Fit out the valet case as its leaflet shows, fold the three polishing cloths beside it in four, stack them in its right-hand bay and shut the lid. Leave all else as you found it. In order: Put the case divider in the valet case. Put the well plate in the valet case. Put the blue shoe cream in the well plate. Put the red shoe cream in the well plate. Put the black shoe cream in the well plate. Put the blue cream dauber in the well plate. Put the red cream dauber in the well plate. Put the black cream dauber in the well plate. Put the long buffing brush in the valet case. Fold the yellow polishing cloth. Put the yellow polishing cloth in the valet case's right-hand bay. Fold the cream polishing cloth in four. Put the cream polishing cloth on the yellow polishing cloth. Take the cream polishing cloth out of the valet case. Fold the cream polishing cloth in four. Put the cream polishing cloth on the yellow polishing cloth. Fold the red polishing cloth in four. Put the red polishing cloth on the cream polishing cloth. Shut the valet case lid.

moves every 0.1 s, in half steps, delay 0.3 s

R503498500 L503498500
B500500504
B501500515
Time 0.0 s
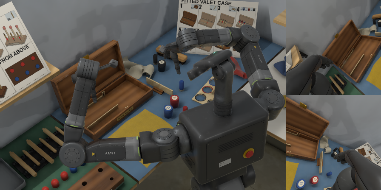C544 R513802608500600500459500591096t515488623i521606624m504606625r487607622l472604602e591779618 L430788556500600500541500409096t515512623i521394624m504394625r487393622l472396602e420801490

L504496498 B502501529
B503501543
B504501554
B504501563
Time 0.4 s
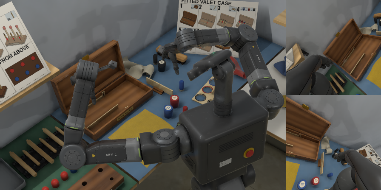C544 R510802608500600500456500590096t515488623i521606624m504606625r487607622l472604602e589779619 L428788552500600500544500410096t515512623i521394624m504394625r487393622l472396602e420801488

B504502569
B504502572
B505501571
B504501568
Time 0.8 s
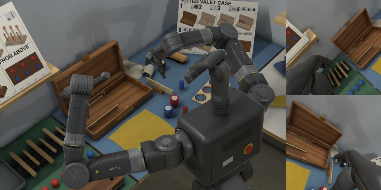C544 R492802599500600500442500581096t515488623i521606624m504606625r487607622l472604602e570779624 L421788530501600500559500419096t515512623i521394624m504394625r487393622l472396602e424801468

B504501561
B503501552
B503501540
B502501527
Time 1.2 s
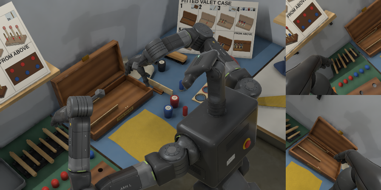C544 R473802585500600500426500567096t515488623i521606624m504606625r487607622l472604602e544779626 L418788503501600500574500433096t515512623i521394624m504394625r487393622l472396602e434801442

B501500513
R504498501
hold
hold
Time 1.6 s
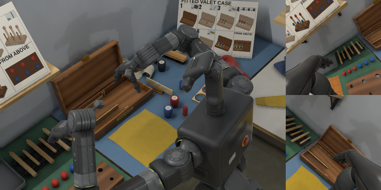C544 R464802576500600500419500558096t515488623i521606624m504606625r487607622l472604602e528779624 L419788488500600500581500442096t515512623i521394624m504394625r487393622l472396602e443801428

hold
L501498498
hold
hold
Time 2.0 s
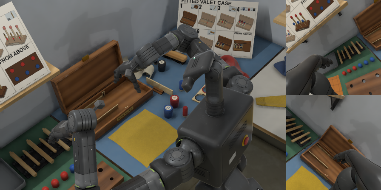C544 R465802576500600500419500558096t515488623i521606624m504606625r487607622l472604602e527779624 L419788488500600500581500442096t515512623i521394624m504394625r487393622l472396602e443801427

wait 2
R502500497497500500500
R503506492493502499500
R504512485486502499500e499508502
R506516479480502497500e502508504
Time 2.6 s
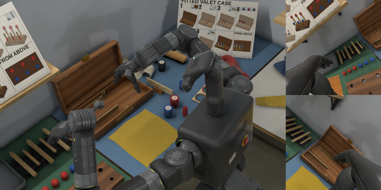C544 R465802576500600500419500558096t515488623i521606624m504606625r487607622l472604602e527779624 L419788488500600500581500442096t515512623i521394624m504394625r487393622l472396602e443801427

R507520472471504495500e502510504
R508524463465508493500e501516506
R512528456457510489500e499526507
R517528450451514487500e501530508
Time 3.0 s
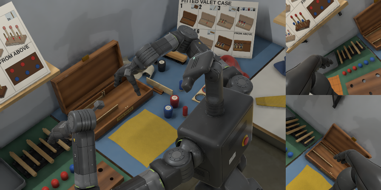C544 R465804573502600491420507559096t515488623i521606624m504606625r487607622l472604602e527781624 L419788488500600500581500442096t515512623i521394624m504394625r487393622l472396602e443801427

R519524444444518484500e504532511
R522518436439522480500e506534512
R525510433434524474500e504534508
R528500433430528466500e507536511
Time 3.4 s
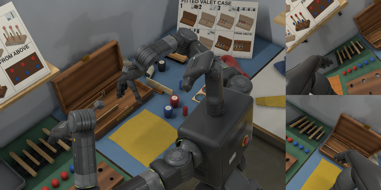C544 R467810563507592462425530559096t515488623i521606624m504606625r487607622l472604602e528785626 L419788488500600500581500442096t515512623i521394624m504394625r487393622l472396602e444801427

R529490434425532459500e510538510
R528476435425534453500e511544511
R526460441423534449500e514542511
R523446452420532443500e517542514
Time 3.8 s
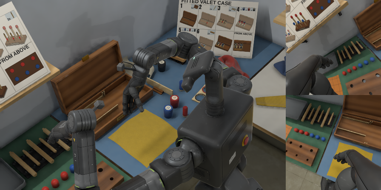C544 R472811547511563423445568548096t515488623i521606624m504606625r487607622l472604602e529792628 L419788488500600500581500442096t515512623i521394624m504394625r487393622l472396602e444801427

R518432468420530443500e522538514
R509418482419528444500e528534517
R502406501420526450500e532526518
R494398521422526457500e538520520
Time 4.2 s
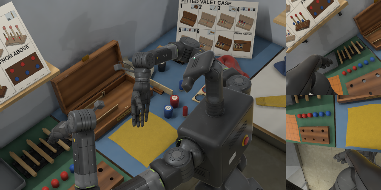C544 R476802534502510401484598509096t515488623i521606624m504606625r487607622l472604602e532801631 L419788488500600500581500442096t515512623i521394624m504394625r487393622l472396602e444801427

R483392540423528465500e542514521
R476394560426532475500e547508521
R470402581432540482500e553502524
R465414600440548486500e557498522
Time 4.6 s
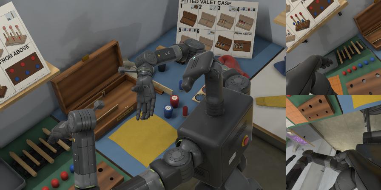C544 R475782533477459412517587454096t515488623i521606624m504606625r487607622l472604602e539806635 L419788488500600500581500442096t515512623i521394624m504394625r487393622l472396602e443801427

R461428614448552485500e558494520
R462450623456556481500e558492517
R463474631461558475500e560490517
R469498633466556468500
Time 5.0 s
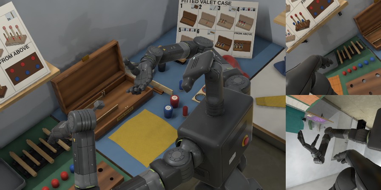C544 R467761550448430451510552415096t515488623i521606624m504606625r487607622l472604602e549806639 L419788488500600500581500442096t515512623i521394624m504394625r487393622l472396602e443801427

R476522634471554459500
R486540631470550454500e558494510
R498556623471544449500e549498506
R509574614472538445500e550500504
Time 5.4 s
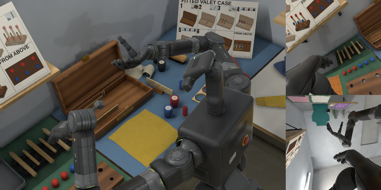C544 R458755578425434496481527406096t515488623i521606624m504606625r487607622l472604602e562804643 L419788488500600500581500442096t515512623i521394624m504394625r487393622l472396602e444801427

R521586606470534441500e552496502
R534592596467532438500e546496500
R546600587461530436500e546500500
R558602576454526439500e542502498
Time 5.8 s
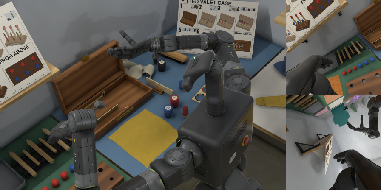C544 R456768606411468534459520411096t515488623i521606624m504606625r487607622l472604602e573803644 L419788488500600500581500442096t515512623i521394624m504394625r487393622l472396602e444801427

R566598568449526439500e538502497
R575590557446526440500
R581582543443526443500
R583570530444526448500
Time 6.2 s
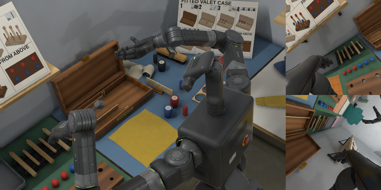C544 R465791625418519554449517416096t515488623i521606624m504606625r487607622l472604602e583803644 L419788488500600500581500442096t515512623i521394624m504394625r487393622l472396602e444801427

R584558520446526452500
R583546514447526454500
R578534508449524458500e521508496
R572524503454520461500
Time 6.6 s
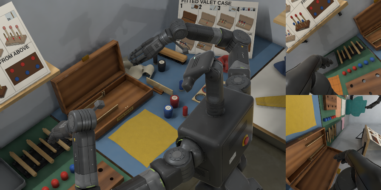C544 R482811635446569548439507421096t515488623i521606624m504606625r487607622l472604602e591803643 L419788488500600500581500442096t515512623i521394624m504394625r487393622l472396602e444801427

R564516499460518466500
R555508498465516473500
R545504497472512478500
R535500497478508483500
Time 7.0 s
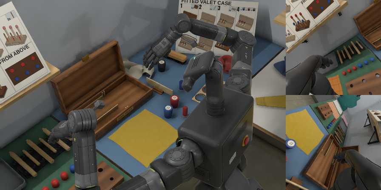C544 R500820636478594524428501431096t515488623i521606624m504606625r487607622l472604602e596804642 L419788488500600500581500442096t515512623i521394624m504394625r487393622l472396602e443801427

R527500498484508485500
R518500499490506490500
R511498499
hold
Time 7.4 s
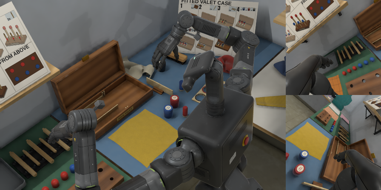C544 R510822634496600505422499438096t515488623i521606624m504606625r487607622l472604602e599803641 L419788488500600500581500442096t515512623i521394624m504394625r487393622l472396602e443801427

hold
hold
hold
hold
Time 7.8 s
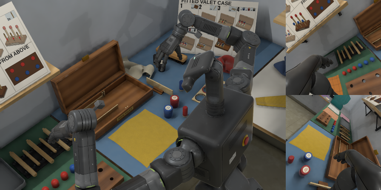C544 R513822634500600500420500440096t515488623i521606624m504606625r487607622l472604602e600803641 L419788488500600500581500442096t515512623i521394624m504394625r487393622l472396602e443801427

Rr500499500
Ri501500500m501500500r500480501l501492504
Ri502500500r501448487l503463506
Ri502500500m502500500r502438457l507439486
Rr502459447l506447460
Rl504474456
Rr501499488l500497475
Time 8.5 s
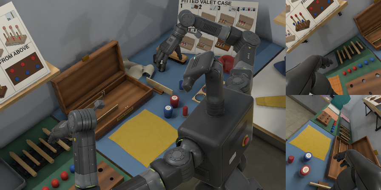C544 R513822634500600500420500440096t515488623i522605624m505606625r488581621l473591608e600803641 L419788488500600500581500442096t515512623i521394624m504394625r487393622l472396602e443801427

Rr500500498l500500492
R500500500t500502501i501494501m500497500r500500497l501501495
R495506503500498500500t500508501i500489501m500492500
R491514508500496500500t500511501i500486501m500488500
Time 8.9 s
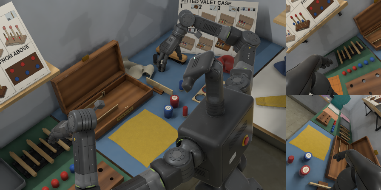C544 R513822634500600500420500440096t515488623i523606624m506606625r490540569l478538565e600803641 L419788488500600500581500442096t515512623i521394624m504394625r487393622l472396602e443801427

R487524513500492500500t500512501i500488500m500488500l500500499
R484532518500490500500t500512500i500489500m500488500
R478538521500490500500t500512500i500489500m500488500
R477542523500488500500t500512500i500489500m500488500
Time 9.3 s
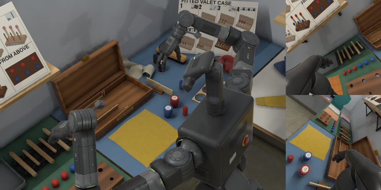C544 R512823635500600500421500439086t515495624i523594626m506598625r490540566l479539560e599804641 L419788488500600500581500442096t515512623i521394624m504394625r487393622l472396602e443801427

R477542523500488500500t500512500i500495500m500488500
R476542524500488500500t500509500i500495500m500495500
R477542523500488500500t500502500m500495500
R477542523502488501500t500502500
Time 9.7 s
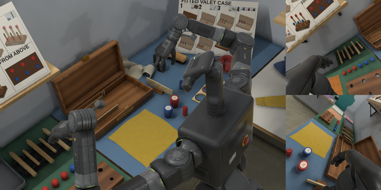C544 R508831639500600500426500433056t515510624i523580626m506583625r490540566l479539560e594807642 L419788488500600500581500442096t515512623i521394624m504394625r487393622l472396602e443801427

R478544521502490501500t500504499i500497499m500496499r500500499l500500499
R480544520500490500500t500501500i500499500m500499500r500501500l501500500
R486546514500492500500t500501500
R491548511
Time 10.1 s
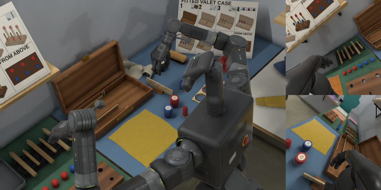C544 R502840644500600500432500426043t515517625i523575626m506575625r490540566l479539560e587810643 L419788488500600500581500442096t515512623i521394624m504394625r487393622l472396602e443801427

R496546505502498501500
R500544500
R501534498
R501524498
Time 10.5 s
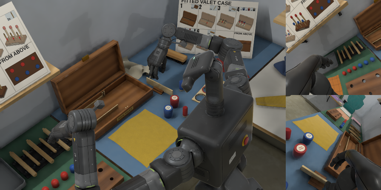C544 R499850647500600500436500423040t515519624i523574626m506574625r490541566l479539560e582814643 L419788488500600500581500442096t515512623i521394624m504394625r487393622l472396602e443801427

hold
R501502498
hold
R503498500
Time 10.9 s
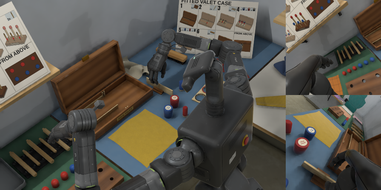C544 R499858648500600500437500423040t515519624i523574626m506574625r490541566l479539560e583817643 L419788488500600500581500442096t515512623i521394624m504394625r487393622l472396602e443801427

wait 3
R503496500
hold
R501496498
hold
hold
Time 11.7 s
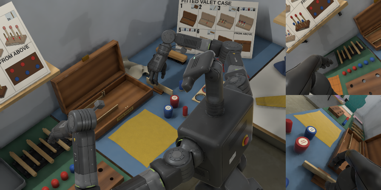C544 R499859648500600500437500423040t515519624i523574626m506574625r490541566l479539560e583817643 L419788488500600500581500442096t515512623i521394624m504394625r487393622l472396602e443801427

hold
R503502500t500505500i500494500m500495500
R503508500
R503518500t500505500i500494500m500495500
R500526500t500504500m500496500
R500530500t500503499i500497499m500498499r500500499l500500499
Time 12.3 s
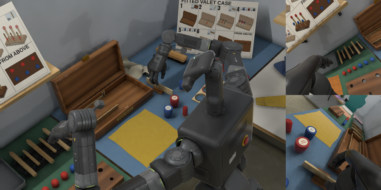C544 R499859647500600500437500423035t515522624i523571626m506571625r490541566l479539560e583817643 L419788488500600500581500442096t515512623i521394624m504394625r487393622l472396602e443801427

R500528500t500511497i500494498m500495498r500500497l500500498
R503520500t500501500i500499500m500499500r500499500l499500500
R503514500t500505499i500498500m500497500r500500499l500500499
Rt501508498i499496499m500496499r500500497l500500498
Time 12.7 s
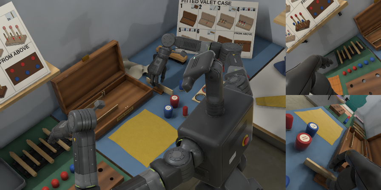C544 R499865648500600500437500423024t516527624i523566625m506567625r490541566l479539559e583819642 L419788488500600500581500442096t515512623i521394624m504394625r487393622l472396602e443801427

Rt500497501i500502501m500501501r500500501l501500501
hold
Rr500500502l500500502
Rr500500501
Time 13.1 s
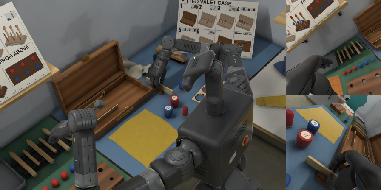C544 R499867648500600500437500423012t516535622i523561624m506562624r490540563l479539557e583820642 L419788488500600500581500442096t515512623i521394624m504394625r487393622l472396602e443801427

Rt500505501i500493500m500495500
Rt500505500
Rt500506500i500493500m500494500
Rt500506500i500493500m500494500
Ri500493500m500494500
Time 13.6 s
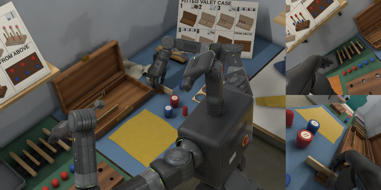C544 R499867648500600500437500423021t515528625i524565626m506565626r490540566l478539560e583820642 L419788488500600500581500442096t515512623i521394624m504394625r487393622l472396602e443801427

Rt500505500i500493499m500494500
Rt500502500i500497499m500494500
Rt500507498i499495499m500498499
Rt501515494i498492497m500496496r500501498l501500498
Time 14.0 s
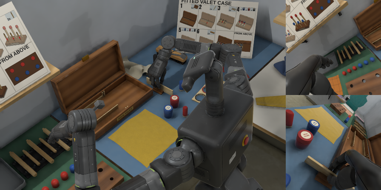C544 R499867648500600500437500423005t515536625i524555626m506557626r490540566l478539560e583820642 L419788488500600500581500442096t515512623i521394624m504394625r487393622l472396602e443801427

Rt502523491i497488495m499493495r500500497
Rt502522491i497487495m499490495r500500497l501500497
Ri497488495m499490495r500500497
Rr500500497l501500497
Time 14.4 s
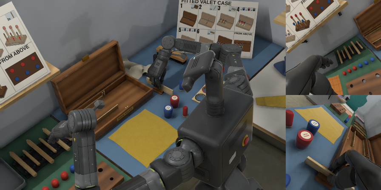C544 R499867648500600500437500423002t515537625i524553627m506554626r490540566l479539559e583820642 L419788488500600500581500442096t515512623i521394624m504394625r487393622l472396602e443801427

Rr500500497
hold
Rt504521491r500500497l500500498
R501492498
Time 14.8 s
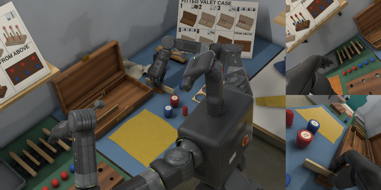C544 R499867648500600500437500423001t515538624i525552626m505554625r490540562l479539556e583820642 L419788488500600500581500442096t515512623i521394624m504394625r487393622l472396602e443801427

R501484498e502488501
R501474498r500501498l500501498
R501468498
R501464498
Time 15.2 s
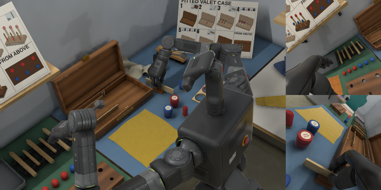C544 R499867648500600500437500423001t515538624i525553626m505554625r491540558l479539553e583820642 L419788488500600500581500442096t515512623i521394624m504394625r487393622l472396602e443801427

R502460501i496488495r499502499l500501499
R502462501
R501464498
R501472498
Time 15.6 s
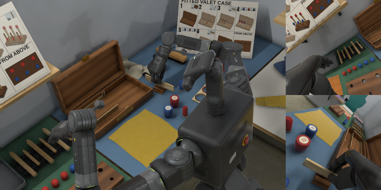C544 R499860648500600500437500423000t515538624i525553626m505554625r491541557l479540551e583818642 L419788488500600500581500442096t515512623i521394624m504394625r487393622l472396602e444801427

R501480498
R503488500
hold
hold
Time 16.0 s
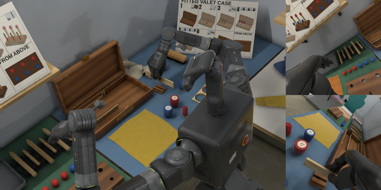C544 R499854648500600500437500423001t515538624i524553626m505554625r490542556l478541551e583816643 L419788488500600500581500442096t515512623i521394624m504394625r487393622l472396602e444801427

hold
R491498495500502500500
R480498490
R467496484500502500500
R459496481500502500500
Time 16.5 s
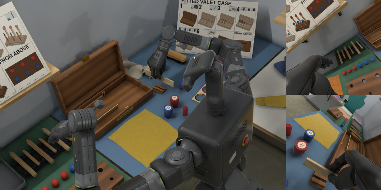C544 R499853648500600500437500423001t515538624i524553626m505554625r490542556l478541551e583815643 L419788488500600500581500442096t515512623i521394624m504394625r487393622l472396602e444801427

R450494476500502500500
R444494474500504500500
R443494473e453496499
R443494473502504501500
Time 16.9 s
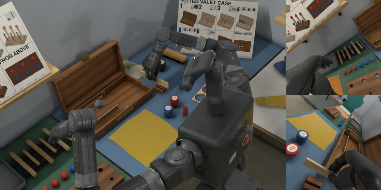C544 R491853644500600500435500424001t515538624i524553626m505554625r490542556l478541551e577816643 L419788488500600500581500442096t515512623i521394624m504394625r487393622l472396602e444801427

R444494474502504501500
R444494474
R444496474499504502500
R444496474
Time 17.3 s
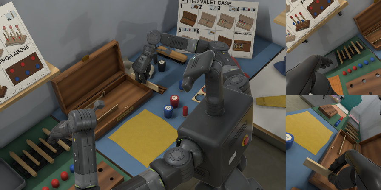C544 R479852639500600500433500425001t515538624i524553626m505554625r490542556l478541551e567816642 L419788488500600500581500442096t515512623i521394624m504394625r487393622l472396602e443801427

R443500473500504500500
R444500471502504501500
R445502472502504501500
R444502474502504501500
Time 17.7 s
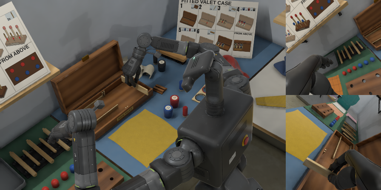C544 R466852633500600499432500427001t515538624i524553626m505554625r490542556l478541551e556816640 L419788488500600500581500442096t515512623i521394624m504394625r487393622l472396602e443801427

R444502474500506500500
R445502472e450490476
R450502476502504501500
R459502481502504501500
